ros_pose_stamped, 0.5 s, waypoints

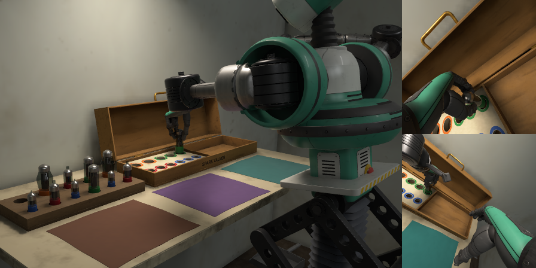R 459 -305 1039, 0 0 -100, 100 0 0, 96, tips 15 -12 123, 21 106 124, 4 106 125, -13 107 122, -28 104 102. L 641 -76 887, 0 1 -100, -100 -5 0, 22, tips 15 -25 125, 24 -61 126, 6 -62 125, -10 -43 56, -22 -42 51. Base. Camera -399 932 1209, 66 -72 -21, -73 -68 2
right_pose: {position: {x: 0.4592, y: -0.3051, z: 1.0392}, orientation: {x: -0.707, y: -0.707, z: 0.000, w: 0.000}}
right_gripper: {position: 0.0960}
right_thumb: {thumb_x: 0.0149, thumb_y: -0.0120, thumb_z: 0.1231}
right_index: {index_x: 0.0211, index_y: 0.1056, index_z: 0.1242}
right_middle: {middle_x: 0.0039, middle_y: 0.1063, middle_z: 0.1253}
right_ring: {ring_x: -0.0126, ring_y: 0.1067, ring_z: 0.1216}
right_little: {little_x: -0.0282, little_y: 0.1043, little_z: 0.1022}
left_pose: {position: {x: 0.6415, y: -0.0760, z: 0.8866}, orientation: {x: -0.726, y: 0.688, z: 0.002, w: 0.002}}
left_gripper: {position: 0.0217}
left_thumb: {thumb_x: 0.0151, thumb_y: -0.0251, thumb_z: 0.1246}
left_index: {index_x: 0.0243, index_y: -0.0614, index_z: 0.1259}
left_middle: {middle_x: 0.0062, middle_y: -0.0622, middle_z: 0.1252}
left_ring: {ring_x: -0.0101, ring_y: -0.0433, ring_z: 0.0559}
left_little: {little_x: -0.0219, little_y: -0.0421, little_z: 0.0512}
base: {forward: 0.0000, left: 0.0000, turn_left: 0.000}

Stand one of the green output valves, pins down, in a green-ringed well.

right_pose: {position: {x: 0.4591, y: -0.3051, z: 1.0393}, orientation: {x: -0.707, y: -0.707, z: 0.000, w: 0.000}}
left_pose: {position: {x: 0.6407, y: -0.0763, z: 0.8793}, orientation: {x: -0.726, y: 0.688, z: 0.002, w: 0.002}}
left_gripper: {position: 0.0066}
left_thumb: {thumb_x: 0.0176, thumb_y: -0.0410, thumb_z: 0.1206}
left_index: {index_x: 0.0219, index_y: -0.0492, index_z: 0.1219}
left_middle: {middle_x: 0.0061, middle_y: -0.0589, middle_z: 0.1240}
left_ring: {ring_x: -0.0102, ring_y: -0.0436, ring_z: 0.0557}
left_little: {little_x: -0.0216, little_y: -0.0421, little_z: 0.0512}
base: {forward: 0.0001, left: -0.0001, turn_left: 0.000}
